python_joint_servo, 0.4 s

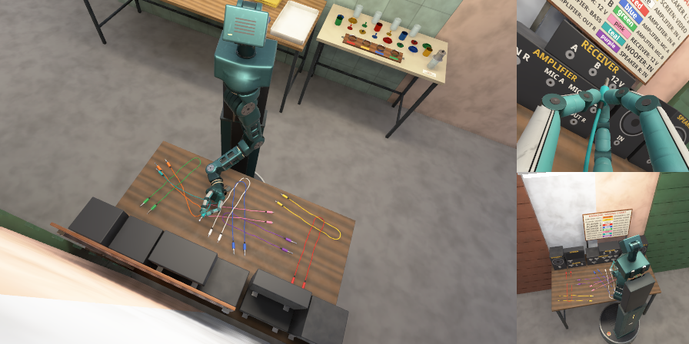R joints 48 -22 92 99 -77 -37, 409 -87 181, 95 -22 22, -26 -95 16, 8, tips 0 -12 151, 9 5 151, -12 7 151. Torso joints 738. Base. Camera 804 85 1374, -48 3 -88, -14 98 11
arm.servo_j([0.846, -0.386, 1.608, 1.725, -1.348, -0.645])
arm.gripper.move(0.008)
arm.move_thumb(0.000, -0.012, 0.151)
arm.move_index(0.009, 0.005, 0.151)
arm.move_middle(-0.012, 0.007, 0.151)
torso.move(0.738)
base.move(0.000, 0.000, 0.000)

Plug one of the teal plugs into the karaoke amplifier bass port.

arm.servo_j([0.567, -0.353, 1.597, 1.513, -0.961, -0.463])
arm.gripper.move(0.012)
arm.move_thumb(-0.001, 0.009, 0.138)
arm.move_index(-0.016, -0.008, 0.132)
arm.move_middle(0.013, -0.011, 0.131)
